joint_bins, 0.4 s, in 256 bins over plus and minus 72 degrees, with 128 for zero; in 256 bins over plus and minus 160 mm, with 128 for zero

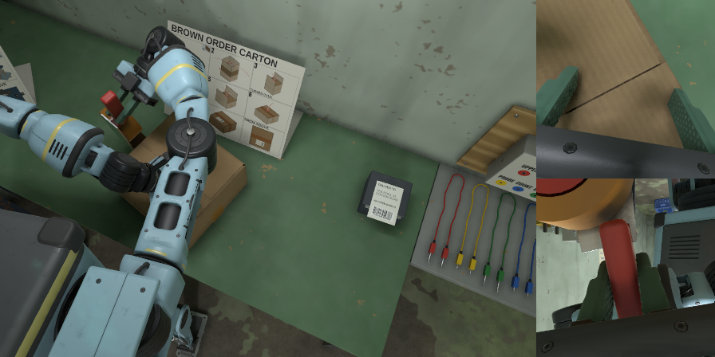R joints 92 4 -85 38 -38 107 62, 462 7 274, -74 50 -45, -46 -86 -20, 22. L joints 97 -2 -111 100 -131 42 56, 355 -192 142, 24 -58 -78, -93 -38 0, 88. Torso joints 504. Base. Camera 23 -460 1054, 40 8 -91, 19 -98 0

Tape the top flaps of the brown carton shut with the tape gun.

128 131 127 133 128 128 132 0 128 128 128 128 128 128 128 204 128 128 128 128
